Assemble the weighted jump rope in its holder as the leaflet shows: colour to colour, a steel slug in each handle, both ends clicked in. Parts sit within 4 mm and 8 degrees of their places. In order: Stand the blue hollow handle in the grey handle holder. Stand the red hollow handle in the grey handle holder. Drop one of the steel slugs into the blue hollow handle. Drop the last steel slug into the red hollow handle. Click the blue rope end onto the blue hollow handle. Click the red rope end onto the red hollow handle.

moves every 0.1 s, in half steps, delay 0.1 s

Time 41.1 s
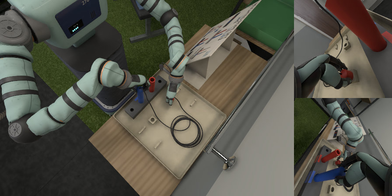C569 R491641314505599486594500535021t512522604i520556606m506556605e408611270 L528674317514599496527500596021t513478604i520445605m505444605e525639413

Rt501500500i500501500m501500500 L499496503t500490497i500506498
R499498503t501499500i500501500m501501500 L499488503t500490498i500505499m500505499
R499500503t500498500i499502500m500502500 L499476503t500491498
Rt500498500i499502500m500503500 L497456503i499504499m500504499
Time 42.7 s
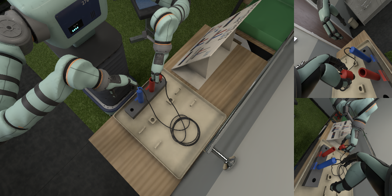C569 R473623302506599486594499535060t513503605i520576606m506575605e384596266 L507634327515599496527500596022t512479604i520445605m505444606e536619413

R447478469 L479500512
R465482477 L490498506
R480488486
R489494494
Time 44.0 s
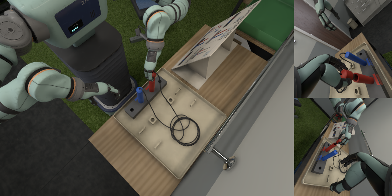C569 R462619295505599487594500535060t513503605i520576606m506575605e372591267 L503635329514599496527500596022t512479604i520445605m505444606e536619413

L498508501t502479494i498511497m500511496
L498512501i498510497
L501514502t502479493
L501514502
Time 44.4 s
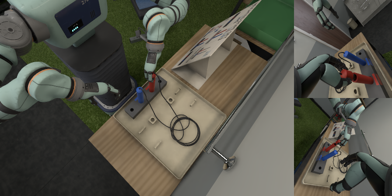C569 R462619295505599487594500535060t513503605i520576606m506575605e372591267 L503638329514599496527500596020t512478604i520446605m505444606e535621413

L499516503
L499518503
L501518502
L501518502
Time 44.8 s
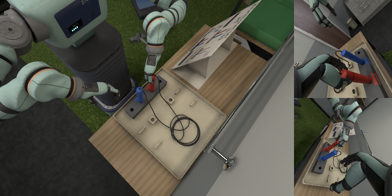C569 R462619295505599486594500535060t513503605i520576606m506575605e372591267 L503640329514599496527500596020t512478604i520446605m505444606e534623414

L501522502e491522504
L501522502e491524504
L501518504
hold
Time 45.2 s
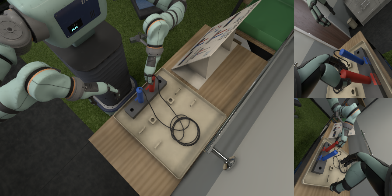C569 R462619295505599486594500535060t513503605i520576606m506575605e372591267 L503642329515599495527501596020t511478604i520447605m505445605e533626414

hold
L503512501
L503508501
L501502502
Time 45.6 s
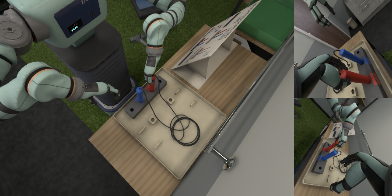C569 R462619295505599487594500535060t513503605i520576606m506575605e373592267 L503642329515599496527500596020t511478604i520447605m505445605e534625414

L501496502
L501492502
L499490503
L497490503
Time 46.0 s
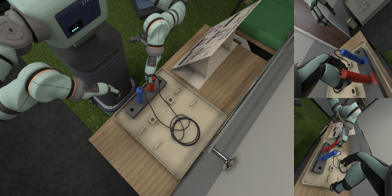C569 R463619295505599487594500535060t513503605i520576606m506575605e372591267 L503641329514599496527500596020t512478604i520446605m505445605e534624414

hold
hold
hold
L501498502t502481494m500510496
L499500503t501487497i499506498m500507497
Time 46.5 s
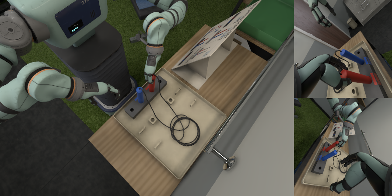C569 R462619295505599486594500535060t513503605i520576606m506575605e372591267 L503641329514599496527500596020t512478604i520446605m505445606e534624414

L499502503t500495499i500502499m500502499
L499502503t500501500i500499500m500499500
Li500499500m500499500
Lt500501500i500498500m500498500
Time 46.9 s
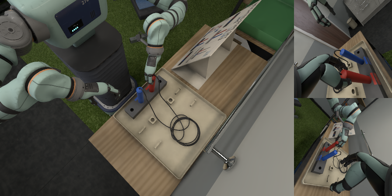C569 R462619295505599486594500535060t513503605i520576606m506575605e372591267 L503642329514599496527500596023t512480604i521445605m506443606e534624414

Lt500502500i500498500m500498500
Lt500505500i500493500m500494500
L499490503t501507500i499492500m500493500
L499478503t501504500
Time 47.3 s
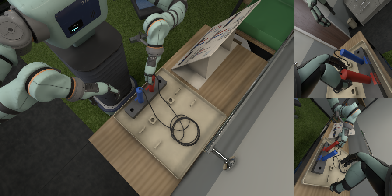C569 R462619295505599487594500535060t513503605i520576606m506575605e372591267 L503642329514599496527500596031t512483604i521440605m506439606e534625414

L500462504
L503450507t500501500i500498500
L510448522t500506500i500493500m500494500
L519450538t500511500i500489500m500489500
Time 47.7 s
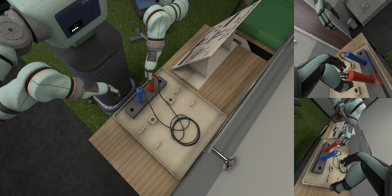C569 R462619295505599487594500535060t513503605i520576606m506575605e372591267 L504633330514599496527500596039t513487604i520435605m506435606e536619413

L530456557e516474552
L539464573e515480572
L543466578t500502500e511478584
L542468576e504476584
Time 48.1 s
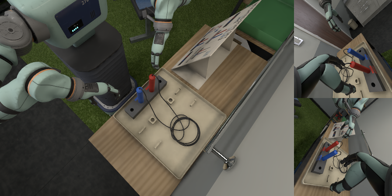C569 R462619295505599487594500535060t513503605i520576606m506575605e372591267 L511625343514599496527500596060t512497604i520425605m506424606e540612425

L535472568e499476575
L528478556e497482559
L521484537
L511488524
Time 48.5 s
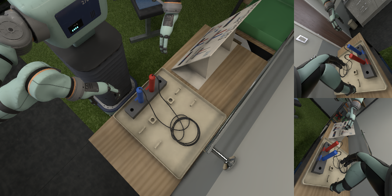C569 R462619295505599486594500535060t513503605i520576606m506575605e372591267 L519619357514599496527500596060t512497604i520425605m506424606e540607443

L504492511
hold
hold
hold
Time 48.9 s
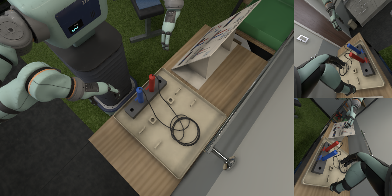C569 R462619295505599486594500535060t513503605i520576606m506575605e372591267 L519618358514599496527500596060t512497604i520425605m506424606e540606445

hold
hold
hold
hold
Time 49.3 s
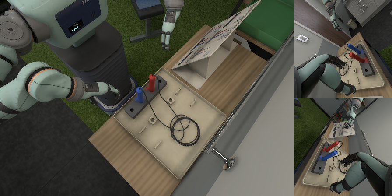C569 R462619295505599486594500535060t513503605i520576606m506576605e372591267 L519619358514599496527500596060t512497604i520425605m506424606e540606445

hold
hold
hold
hold
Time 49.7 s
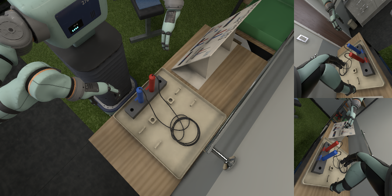C569 R462619295505599486594500535060t513503605i520576606m506575605e372591267 L519619358514599496527500596060t512497604i520425605m506424606e540606445

done
